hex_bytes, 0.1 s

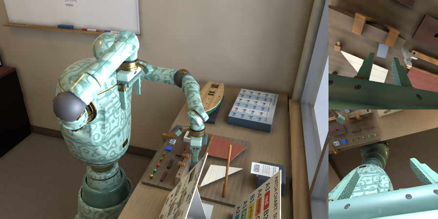R -127 522 985, 0 100 0, -33 0 -94, 110. L 135 861 1069, 1 100 0, 19 0 98, 38. Base. Camera 1800, 0 50 87, 100 1 0

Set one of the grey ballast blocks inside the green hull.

8008008008008008000008097EF880800800800A84800800800
